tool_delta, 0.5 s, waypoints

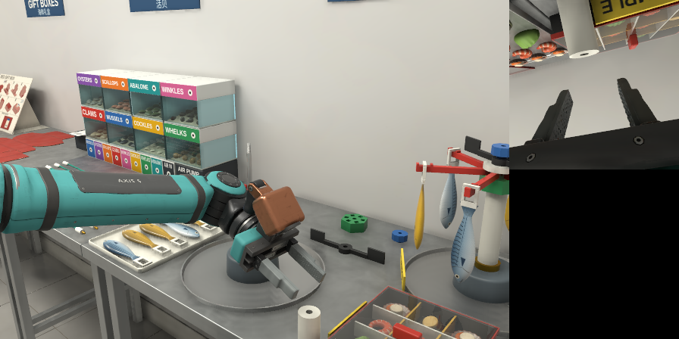R 68 403 657, 63 39 -67, 73 0 69, 56. Base. Camera 528, -1 31 95, 100 3 0

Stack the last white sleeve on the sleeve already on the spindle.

R557497535513499504500 B500500500
